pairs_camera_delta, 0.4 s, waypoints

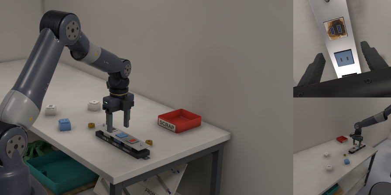R -104 106 1785, -3 94 34, 73 -21 65, 68. Base. Camera 772, 3 -94 -34

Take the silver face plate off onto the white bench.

position x=+14 y=+23 z=-11 rotation rx=-0.3 ry=+2.1 rz=+0.7 | base forward=+0 left=+0 turn_left=+0.0
